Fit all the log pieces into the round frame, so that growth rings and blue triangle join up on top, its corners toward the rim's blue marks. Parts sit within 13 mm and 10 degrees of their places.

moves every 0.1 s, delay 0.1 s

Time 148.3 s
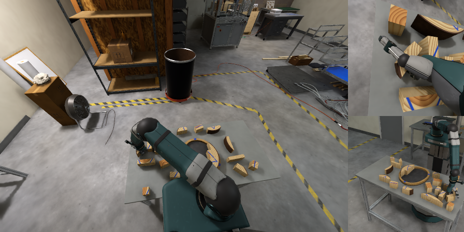C549 R428735344468580449542560568000t614542562i522551576m505552580e473601320

Rt480516520
Rt479517515
Rt479518507
Rt479518502
Rt479517499
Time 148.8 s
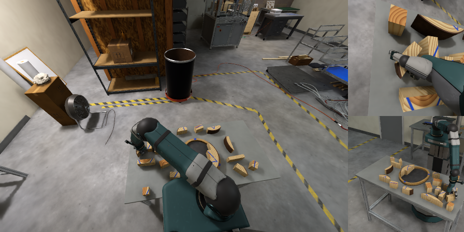C549 R428735344468580449542560568000t586564585i522551576m505552580e473601320

Rt479516496
Rt480512494
Rt482510493
Rt479511490
Rt486507496
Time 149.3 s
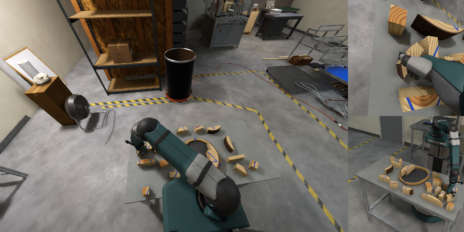C549 R428735344468580449542560568000t566581581i523552576m505552580e473601320

hold
R500499500t490504499
R500494500
R500486500
R501471500
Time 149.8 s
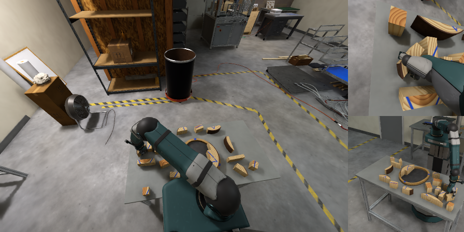C549 R429733344468580449543560568000t566582580i523552576m505552580e473600320

R501459501
R501461500
R504471500500501500500
R517484501500510500500
R534494503500520500500
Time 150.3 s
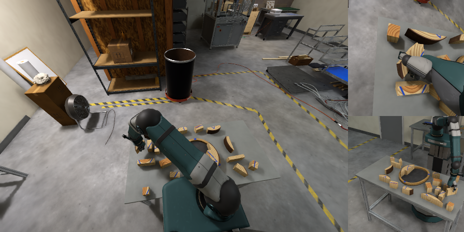C549 R430716345466580450544560567000t566582580i523552576m505552580e477585317

R546498505500527500500
R552499507500531500500
R555499508499533500500
R555499510499534499500
R555499512500535500500
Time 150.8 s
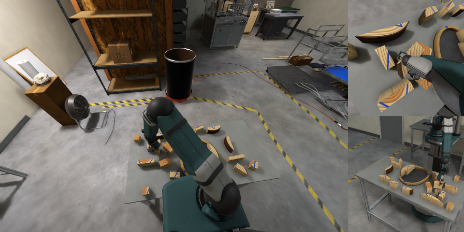C549 R456715349445580475572560533000t566582580i523552576m505552580e487575322

R556499515500536500500
R559499517500538500500
R560499519500539500500
R561499520499540500500
R564499522499541500500
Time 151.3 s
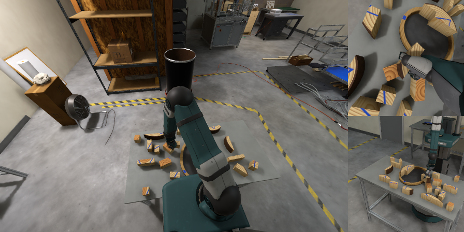C549 R487714360442580517577560478000t566582580i523552577m505552580e504570330

R567499523500542500500
R570499524500542500500
R574499524500543500500
R574499523500543500500
R568500519500539500500
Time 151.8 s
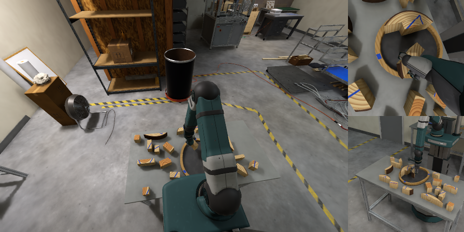C549 R526713374471580553538560430000t566582580i523552576m505552580e527570338

R556500515500531500500
R533501509500518500500
R511503504
hold
R499501500
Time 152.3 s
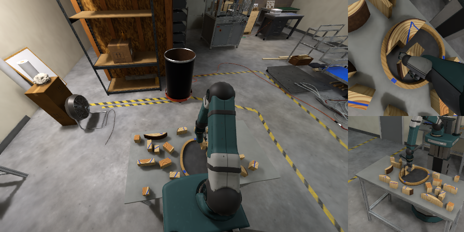C549 R546714380493580560509560421000t566582580i523552576m505552580e542572340

hold
hold
R500503500
R499507500500499500500
R499514500500498500500
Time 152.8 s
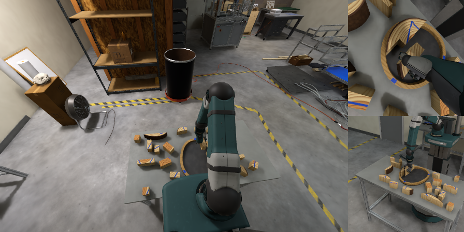C549 R546715380493580560510560421000t566582580i523552577m505552580e542573341

R499520500
R500524500
R500526500
R500524500
R500520499
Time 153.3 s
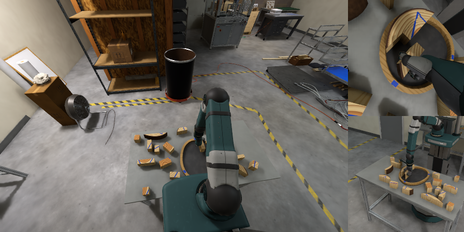C549 R546727380492580560511560421000t566582580i523552576m505552580e542582345

R500512500
R500506500
R500503500
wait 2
Rt515492499
hold
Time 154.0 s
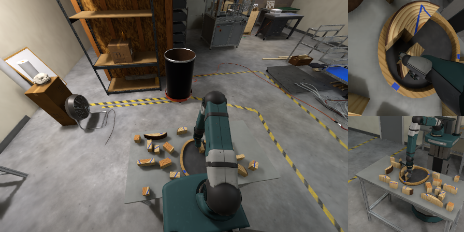C549 R546732380492580560511560421000t566582580i523551576m505552580e542588348

Rt515492498
Rt514491497
Rt514490497
Rt513489497
Rt512489496
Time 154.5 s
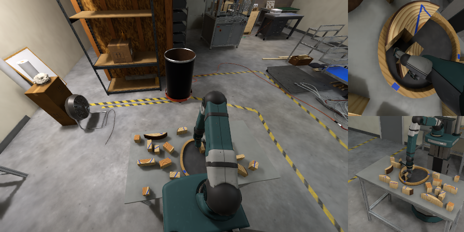C549 R546733380492580560511560421000t588570578i522551576m505552580e542588348

Rt512488495
Rt511488495
Rt509489495
Rt507490495
Rt505492496
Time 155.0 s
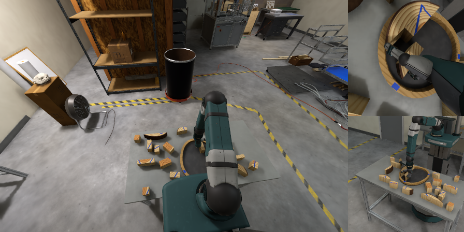C549 R546733380492580560511560421000t606552571i522551576m505552580e542588348

Rt504497493
R499501499
R498502498t502502495
R498503498500501500500t500504496
R499503499t499506496
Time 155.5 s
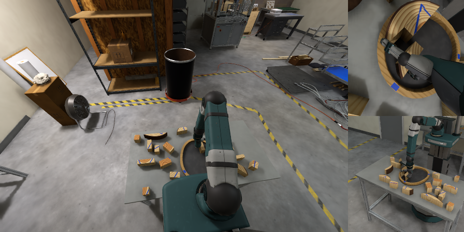C549 R545733379492580560511560421000t612546563i522551576m505552580e542588348

R503502500500502500500t498507496
R509500501500502500500t498506498
R515500501500503500500t498504499
R519500501500503500500
R519500500
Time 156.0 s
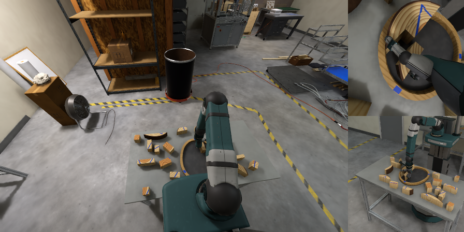C549 R549734379494580560508560421000t610555558i522551576m505552580e544589348

R518500499
R515500500
R511500501
R508500501
R505499501t500501499
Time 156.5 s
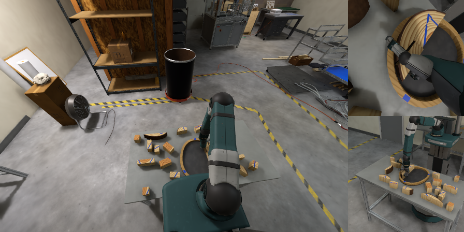C549 R557734379495580560507560420000t609556558i522551576m505552580e551590347

R500498500
R496496500
R495490499t500500499
R497483499t500500499
R499471496
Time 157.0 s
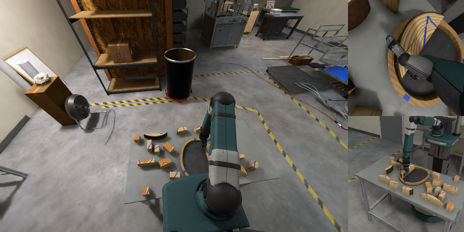C549 R557732379495580560507560421000t609556557i522551576m505552580e551587347

R500461493t500500499
R501466488500501500500
R501478486
R501489490
R501496496
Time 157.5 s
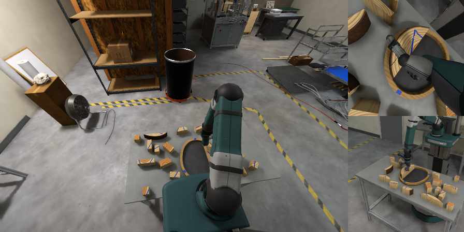C549 R557716375495580560506561421000t609556556i522551576m505552580e550572340

hold
hold
R492500499500493500500
R483500499500484500500
R472500498500472500500
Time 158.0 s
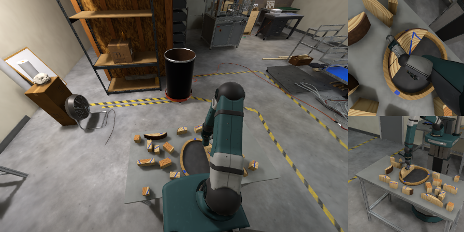C549 R556715373493580560509560421000t609556556i522551576m505552580e549571339

R463501497500461500500
R459501495500454500500
R459501493500452500500
R462501493500451500500
R465501494500451500500
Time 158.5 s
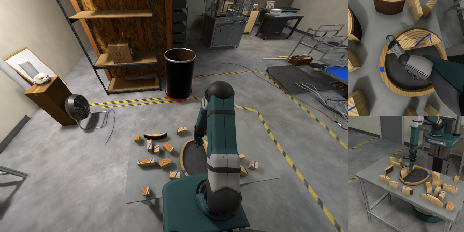C549 R536715370455580540560560447000t609556555i522551576m505552580e539571339

R469501496500451500500
R471501498500451500500
R474502500500451500500
R477502502500451500500
R480501507500451500500
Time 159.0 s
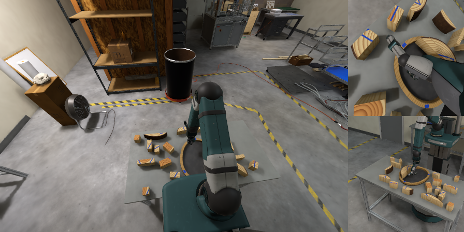C549 R518716366441580488578560516000t609556555i522551576m505552580e530572340

R481501510500451500500
R481501514500451500500
R481501518500452500500
R481501522500451500500
R480501526500451500500
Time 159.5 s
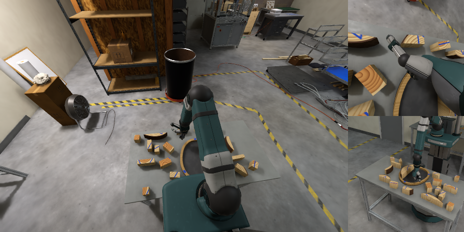C549 R508717371474580445534560572000t609556555i522551576m505552580e523577342

R478501530500452500500
R476501532501451500500
R472501535501451500500
R469501536500452500500
R466502537500451500500
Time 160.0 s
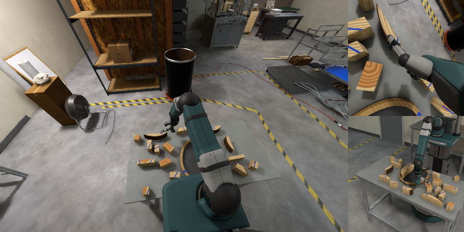C549 R497717387529580447462560570000t609556555i522551576m505552580e514589344

R463502537501451500500
R460501536501453501500
R460501533501457500500
R469501524501468500500
R480500515501480500500
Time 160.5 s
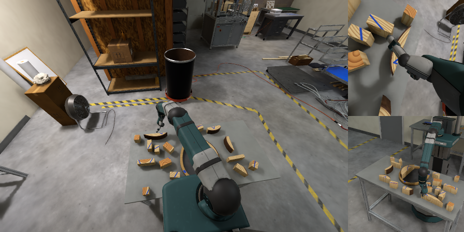C549 R478718408559580488422560515000t609556555i522551576m505552580e502613345

R490499508501490500500
R496500504501496500500
hold
R500500500500500500500
hold
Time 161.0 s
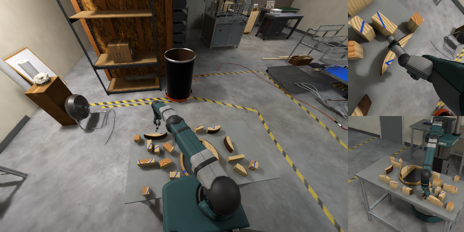C549 R472718413560580501420560499000t609556555i522551576m505552580e500624343

hold
R496503489500498500500t501500499
R493507478500497500500
R493513475500497500500
R494521479500497500500t501499499
R497528489t501499499
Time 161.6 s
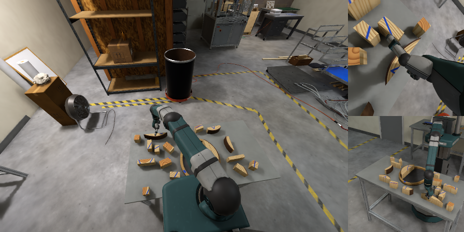C549 R470723404560580503420560496000t610556555i522551576m505552580e498616343

R499530496
R500523499t501499499
R500514500t501499499
R500507500
Rt501499499
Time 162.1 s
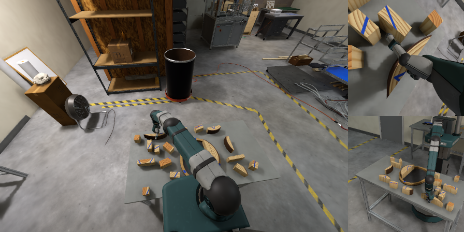C549 R469735402560580503420560495000t612554553i522551576m505552580e497626341

Rt501499499
Rt501499499
Rt500488511
Rt497488516
Rt495493518
Rt486515516
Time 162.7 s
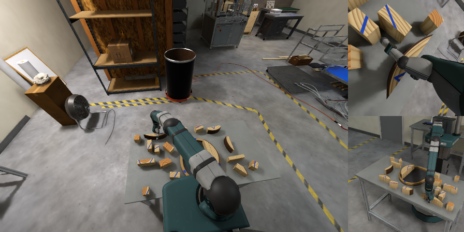C549 R469735402560580504420560495000t611544564i522551576m505552580e497627341

Rt483519512
Rt480518512
Rt478517508
Rt478516503
Rt479516499
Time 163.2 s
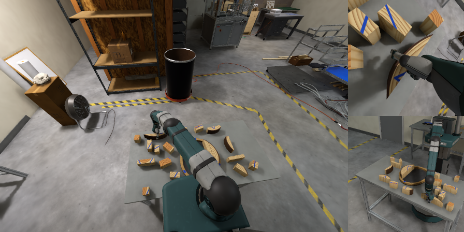C549 R469735402560580504420560495000t585568583i522551576m505552580e497627341

Rt479515496
Rt478513493
Rt479512491
Rt479511491
Rt486506498
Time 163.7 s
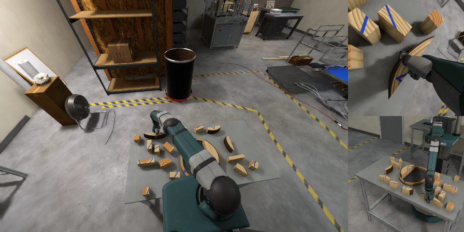C549 R469735402560580504420560495000t569582578i523552577m505552580e497627341

Rt490503501
R501499500
R501494500
R500486500
R499471500
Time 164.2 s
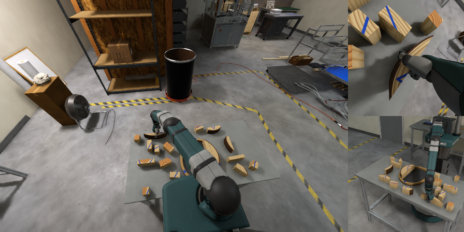C549 R469733402560580504420560495000t569581579i523552576m505552580e497625341

R501459498500501500500
R511460490500506500500
R524469478500512500500
R539482462499521500500
R551492449499528500500
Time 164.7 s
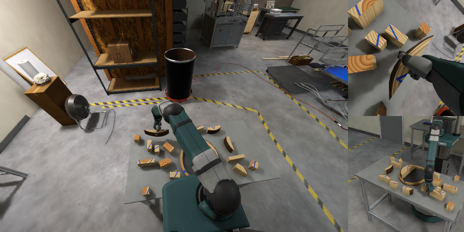C549 R476716395560580497420560506000t569581580i523552576m505552580e499601341

R556497442499531500500
R555498440499532500500
R553498440499532500500
R551498439499533500500
R549499438499535500500
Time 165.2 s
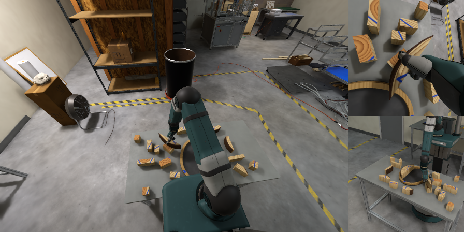C549 R505714363547580464437559550000t569581580i523552576m505552580e512576337

R548499439499536500500
R545498440498537500500
R540498441499536500500
R529500455499528500500
R518502471499518500500
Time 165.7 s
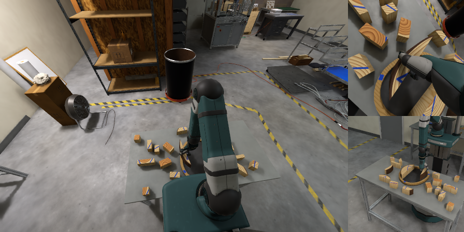C549 R528713330514580442482560578000t569581580i523552576m505552580e528566336

R509503485499509500500
R503502494500504500500
R501500498500501500500
hold
hold
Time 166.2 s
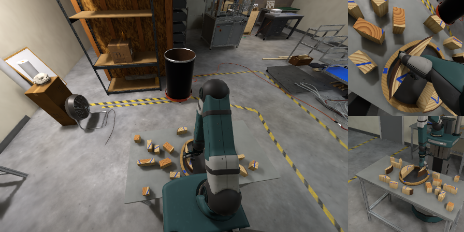C549 R531714324506580440492560579000t569581580i523551576m505552580e534567337

hold
R499503501
R499507501
R500513501500501500500
R500518500
R500521500
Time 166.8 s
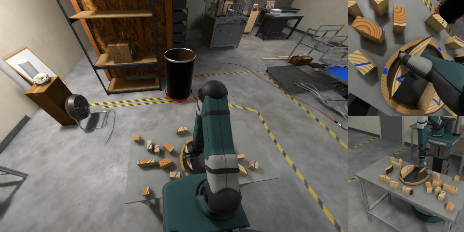C549 R531718325506580440492561579000t569581580i523551576m505552580e534570339

R500522500
R499520500
R498517500
R497513500
R497510499
